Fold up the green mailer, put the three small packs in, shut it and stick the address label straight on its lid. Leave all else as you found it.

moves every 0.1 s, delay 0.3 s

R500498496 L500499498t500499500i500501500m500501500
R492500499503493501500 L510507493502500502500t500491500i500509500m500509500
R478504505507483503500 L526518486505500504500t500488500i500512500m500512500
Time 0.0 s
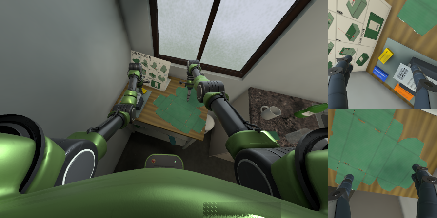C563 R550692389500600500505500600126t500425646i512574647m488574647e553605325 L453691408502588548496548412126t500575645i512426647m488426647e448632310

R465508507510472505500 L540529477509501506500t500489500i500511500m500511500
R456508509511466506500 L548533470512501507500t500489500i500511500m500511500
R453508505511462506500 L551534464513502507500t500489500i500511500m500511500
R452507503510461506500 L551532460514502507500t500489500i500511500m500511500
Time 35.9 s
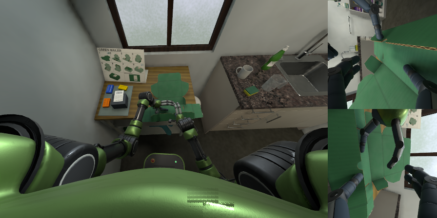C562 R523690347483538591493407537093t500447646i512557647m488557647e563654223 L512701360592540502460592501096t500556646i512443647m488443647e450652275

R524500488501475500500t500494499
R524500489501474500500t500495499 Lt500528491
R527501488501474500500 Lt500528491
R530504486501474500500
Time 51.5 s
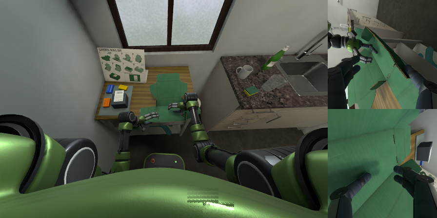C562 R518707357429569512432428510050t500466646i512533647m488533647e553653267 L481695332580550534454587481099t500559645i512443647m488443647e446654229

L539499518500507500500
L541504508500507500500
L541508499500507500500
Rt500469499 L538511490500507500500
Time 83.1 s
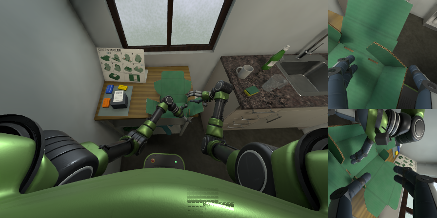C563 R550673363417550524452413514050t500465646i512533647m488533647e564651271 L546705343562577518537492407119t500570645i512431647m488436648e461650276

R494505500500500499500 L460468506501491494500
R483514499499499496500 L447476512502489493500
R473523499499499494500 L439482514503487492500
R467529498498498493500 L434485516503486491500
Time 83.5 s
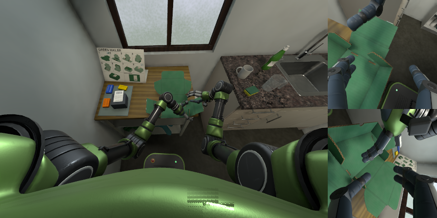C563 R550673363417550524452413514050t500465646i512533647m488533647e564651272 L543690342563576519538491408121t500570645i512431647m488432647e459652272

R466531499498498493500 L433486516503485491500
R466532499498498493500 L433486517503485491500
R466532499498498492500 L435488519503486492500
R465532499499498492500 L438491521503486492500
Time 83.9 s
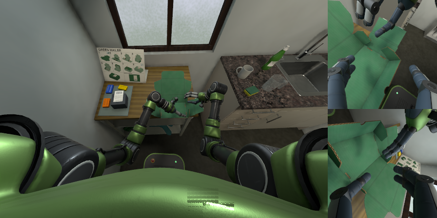C563 R544679363419554522448416514050t500465646i512533647m488533647e561652270 L526684346565570529549490413121t500570645i512431647m488431647e451654265

R465532499499498492500 L445498525503489494500
R465532498498497492500 L454507530502492496500
R469532499498498492500 L464515536
R476532499498498493500 L470521541
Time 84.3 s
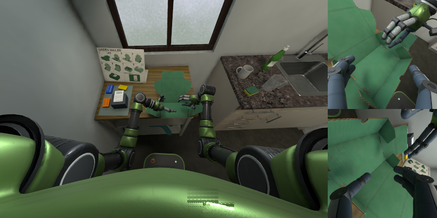C563 R534689363423561519441420515050t500465646i512533647m488533647e558652270 L506680353566563541560487421121t500570645i512431647m488431647e446656259

R484530499499499494500 L477520536
R492525499 L486513524
R496521499 L493506511
R499518498
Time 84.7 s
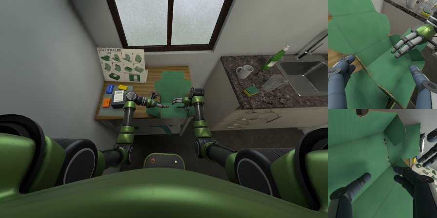C562 R524699363428567516435426515050t500465646i512533647m488533647e555652270 L494683364566559546565486425121t500570645i512431647m488431647e445655265

R500515498
hold
hold
Rt500494501
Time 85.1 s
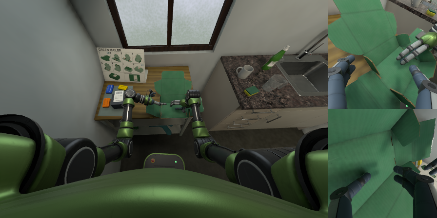C563 R522707363430569515432428515050t500466646i512533647m488533647e554652270 L490687369566560546565486426121t500570645i512431647m488431647e444653270

Rt500491502
Rt500490502
Rt500488502
Rt500487502 Lt500513496i500495500m500496500
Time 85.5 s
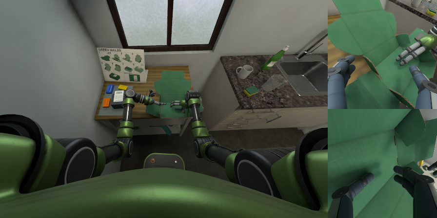C562 R522709363430570516432428515043t500473644i512533647m488533647e554652271 L490687370565560546565486426121t500570645i512431647m488431647e444653271

Rt500485502 Lt500520492
Rt500484502 Lt500524488m500496500
Rt500483502 Lt500522486m500498500
Rt500482503 Lt500517487
Rt500482503
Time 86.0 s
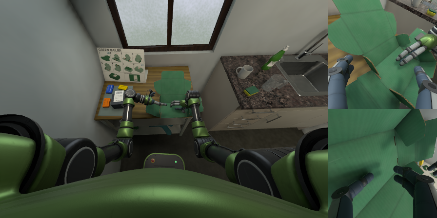C562 R522708363430570516432429515044t500472644i512533647m488533647e554652271 L490686370565560546565486426126t500584641i512427647m488428647e444653271

Rt500481502
Rt500480502
Rt500480502
Rt500479502
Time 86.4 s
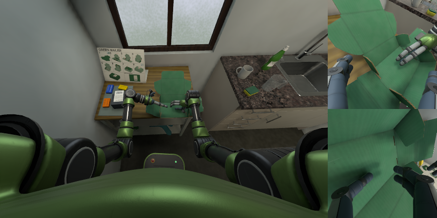C562 R522708364430570516432429515045t500470645i512533647m488533647e554652271 L490686370566560546565486426126t500603627i512426647m488426646e444653271

Rt500478501
Rt500477501
Rt500477501
Rt500476501
Rt500476501
Rt500475501
Rt500474501
Rt500474500 L501500501
Rt500473500
hold
Rt500473500
Rt500473500
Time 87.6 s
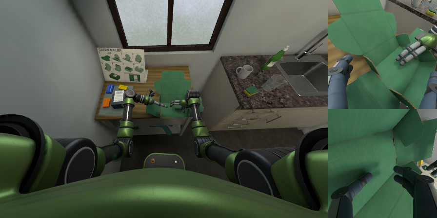C562 R522707364430570516432428515047t500468645i512533647m488533647e554652272 L490686370566560546565486426126t500604626i512426647m488426646e445653272

Rt500472500
hold
L502502500500501500500
Rt500471499 L506509503500503500500
L510517506500507500500
Rt500471499 L514524508500509500500
Rt500471499 L515526509500510500500
Rt500471499 L516522507
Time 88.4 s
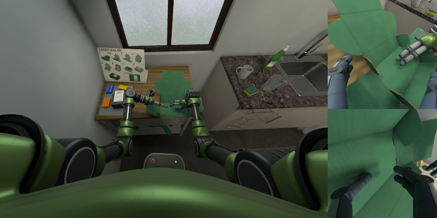C562 R522707364430570516432428515048t500468645i512533647m488533647e554652272 L491687371566560546565486425126t500604626i512426647m488426646e445653273

L517515505500505500500
Rt500470499 L517509503
L517506501
L513504499
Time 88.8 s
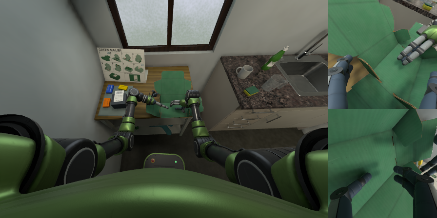C562 R522707364430570516432428515049t500467645i512533647m488533647e554652272 L495695373570559539557486419126t500604626i512426647m488426646e445651280

Rt500470499 L510504497
L506505493
L503505489501501501500
Rt500469499 L500503483504502503500m500501501
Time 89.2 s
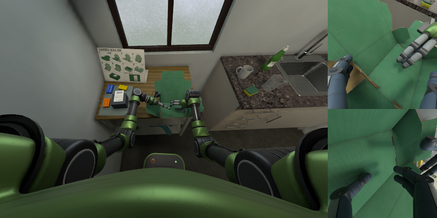C562 R522707364430570516432428515049t500467645i512533647m488533647e554652272 L500697374571559538556486418126t500604626i512426647m488426646e447650283

L498501477507503505500
L497500473506505505500m500502501
L496500472504506503500i500503501m500504502
L496501472501507501500i500505501m500505501
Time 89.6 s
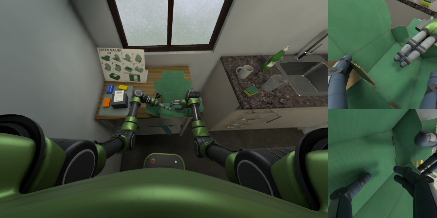C562 R522707364430570516432428515049t500467645i512533647m488533647e554652272 L501698371571559538555488417126t500604626i512425646m488425646e447651280

L496502472500508500500i500506502
Rt500469499 L495505472499509500500i500506502m500504501
L495507474499510500500m500502500
L495510480501509501500m500499499
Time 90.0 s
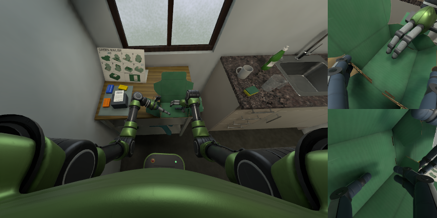C562 R522707364430570516432428515049t500467645i512533647m488533647e554652272 L500698363570560538551495414126t500604626i512425646m488426647e447653272

L497513487504508503500m500496499
Rt500469498 L500515493508506505500i500503502m500496499
L502515497511503506500m500498500
L503513498509502505500i500505503
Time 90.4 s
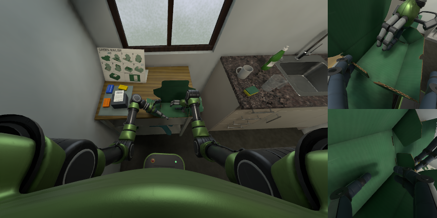C562 R522707364430570516432428515049t500466645i512533647m488533647e554652272 L498699356574559532542497409126t500604626i512427646m488429647e446654269

Li500507504
Li500510504
Li500513504
Li500509503
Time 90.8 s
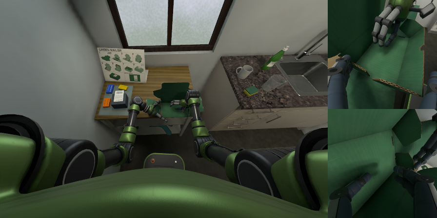C562 R522707364430569516432428514050t500466645i512533647m488533647e554652273 L498702354572559536538510408126t500604626i512423646m488426646e446655265

Li500507501
Rt500470499 L501504499497500500500t500484512i500505500m500504500
L501504500t500466520i500506500m500505500
Li500507501
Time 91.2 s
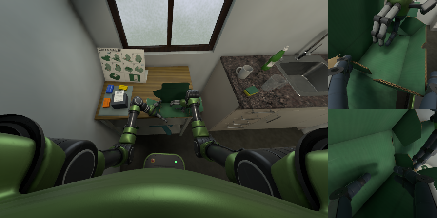C562 R522707364430570516432428514050t500466645i512533647m488533647e554652272 L498702354572559538537514408126t500604626i512425647m488426647e446655265

L500503502497500500500t500476513i500508504m500502502
hold
L500502502496500499500t500490503i500512504m500505501
L500503503t500491502i500513504m500506501
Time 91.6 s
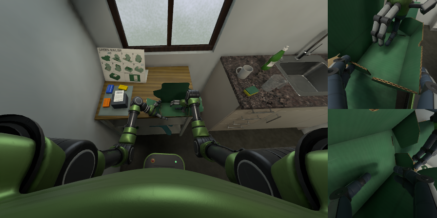C562 R522707364430569516432428514050t500466645i512533647m488533647e554652272 L498703354572559537537513408126t500580642i512424644m488430647e446655265

L500503503t500492501m500506500
L500503503t500493501i500513503m500504500
Rt500471499 L500503503496501500500t500493502m500504501
L500503503t500492502i500514504m500504501
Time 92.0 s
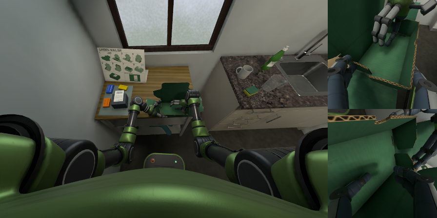C562 R522707364430569516432428514050t500466645i512533647m488533647e554652273 L498702355572559537537513408120t500568647i512426646m488434648e446655266

L500503503t500491502i500515504m500504501
L500503503495500499500t500491501m500504500
L500503504t500490501i500515503
L499503504495500499500t500492501i500513503m500501500
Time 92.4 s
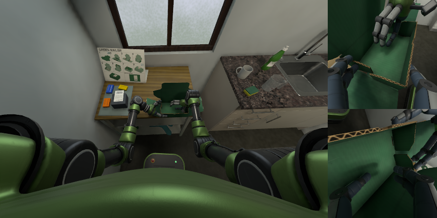C562 R522707364430569516432428514050t500466645i512533647m488533647e554652273 L498702356572559537537512408114t500564648i512428646m488439649e446655267

Lt500496501i500510503m500497500
L500503503t500498500i500508502m500495499
Lt500499500i500506502m500494499
Lt500500499i500505501m500495498
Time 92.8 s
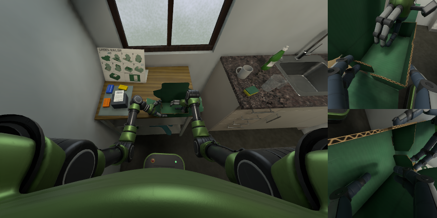C562 R522707365430569516432428514050t500466645i512533647m488533647e554652273 L498702356572559536536512408111t500565647i512429646m488443649e446655268

Rt500472500 Lt500501500i500504501m500495499
Li500503501
Lm500497499
Li500503501
